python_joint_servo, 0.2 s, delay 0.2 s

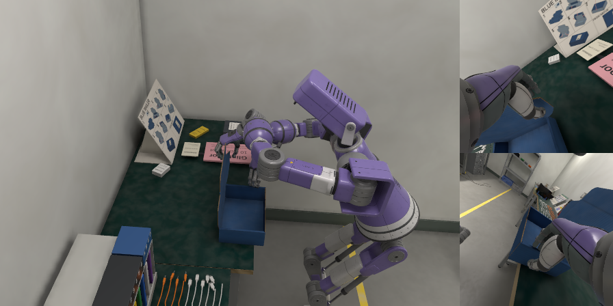R joints 44 58 -23 118 97 -64 -51, 402 -153 866, 5 24 -97, 15 96 25, 32, tips 15 23 125, 21 70 125, 4 71 125, -13 71 121. L joints 122 -9 -87 74 54 -91 84, 541 -177 992, 1 1 -100, -100 -4 -1, 36, tips 15 -21 124, 22 -72 126, 4 -72 125, -12 -72 122. Torso joints 393. Base. Camera 479 1323 2065, 3 -82 -58, -100 -6 4
right.servo_j([0.773, 1.007, -0.396, 2.059, 1.701, -1.115, -0.885])
right.gripper.move(0.032)
right.move_thumb(0.015, 0.023, 0.125)
right.move_index(0.021, 0.070, 0.125)
right.move_middle(0.004, 0.071, 0.125)
right.move_ring(-0.013, 0.071, 0.121)
left.servo_j([2.124, -0.161, -1.521, 1.298, 0.951, -1.580, 1.473])
left.gripper.move(0.036)
left.move_thumb(0.015, -0.021, 0.124)
left.move_index(0.022, -0.072, 0.126)
left.move_middle(0.004, -0.072, 0.125)
left.move_ring(-0.012, -0.072, 0.122)
torso.move(0.393)
base.move(0.000, 0.000, 0.000)

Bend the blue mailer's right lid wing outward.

right.servo_j([0.780, 0.999, -0.413, 2.048, 1.684, -1.125, -0.880])
right.gripper.move(0.034)
right.move_thumb(0.015, 0.024, 0.125)
right.move_index(0.021, 0.071, 0.126)
right.move_middle(0.003, 0.074, 0.127)
left.servo_j([2.152, -0.124, -1.513, 1.360, 0.986, -1.540, 1.405])
left.move_thumb(0.015, -0.022, 0.124)
left.move_ring(-0.012, -0.073, 0.121)
